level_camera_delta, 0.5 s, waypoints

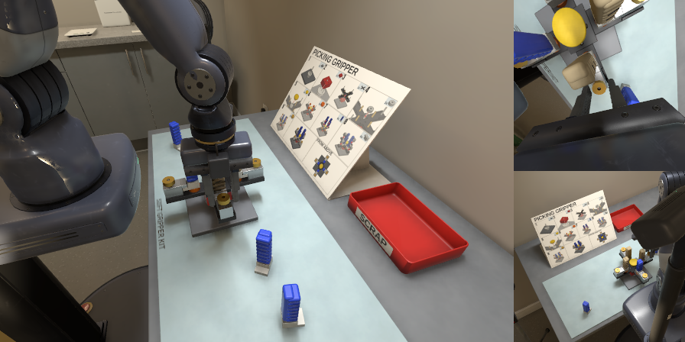R -71 336 367, 0 100 0, 98 0 20, 33. Base. Camera 466, -2 61 80, 100 3 0

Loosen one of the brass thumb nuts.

R500500500500500500467
